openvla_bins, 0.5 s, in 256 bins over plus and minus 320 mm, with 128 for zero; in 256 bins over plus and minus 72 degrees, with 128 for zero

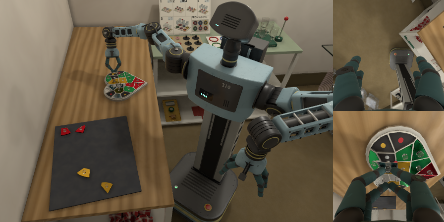R -324 -254 1550, 3 92 38, 98 -9 15, 10, tips 19 -13 131, 19 12 131, -19 7 128, -19 -6 129. L 246 215 809, -4 72 70, -82 -42 39, 112, tips 19 66 131, 19 -66 131, -19 -66 131, -19 66 131. Base. Camera 995, 4 -72 -70

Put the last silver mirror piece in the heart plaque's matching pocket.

128 130 129 128 128 128 0 128 128 128 128 128 128 128 128 128 128 128 128 128 128 128 128 128 128 255 128 128 128 128 128 128 128 128 128 128 128 128 128 128 128
